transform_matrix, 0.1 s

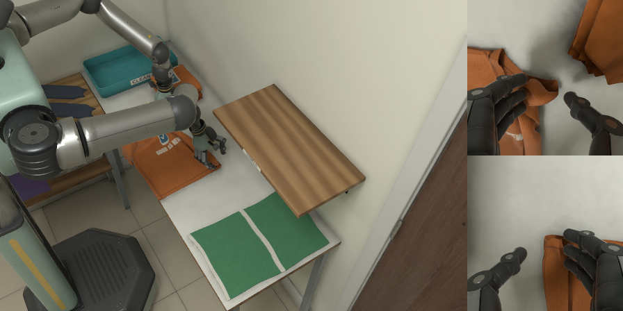R 603 -106 809, 28 -23 -93, -95 -20 -23, 49, tips 0 -34 145, 23 33 147, 0 33 146, -23 33 147. L 555 178 804, 1 0 -100, 98 19 1, 50, tips 0 35 145, 23 -32 147, 0 -33 147, -23 -33 147. Base. Camera 105 -1028 2130, 33 53 -78, 85 -52 1
right matrix: 0.132 -0.952 0.275 0.603 -0.951 -0.200 -0.235 -0.106 0.279 -0.231 -0.932 0.809; gripper: 0.049; thumb: 0.000 -0.034 0.145; index: 0.023 0.033 0.147; middle: 0.000 0.033 0.146; ring: -0.023 0.033 0.147
left matrix: -0.190 0.982 0.008 0.555 0.982 0.190 -0.003 0.178 -0.005 0.007 -1.000 0.804; gripper: 0.050; thumb: 0.000 0.035 0.145; index: 0.023 -0.032 0.147; middle: 0.000 -0.033 0.147; ring: -0.023 -0.033 0.147
base: 0.000 0.000 0.000

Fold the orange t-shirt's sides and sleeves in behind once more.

right matrix: 0.119 -0.959 0.258 0.598 -0.961 -0.177 -0.213 -0.103 0.250 -0.222 -0.942 0.831; gripper: 0.050; index: 0.023 0.032 0.147
left matrix: -0.173 0.985 0.007 0.553 0.985 0.173 -0.004 0.178 -0.005 0.006 -1.000 0.825; gripper: 0.051; thumb: 0.000 0.035 0.146; middle: 0.000 -0.034 0.147
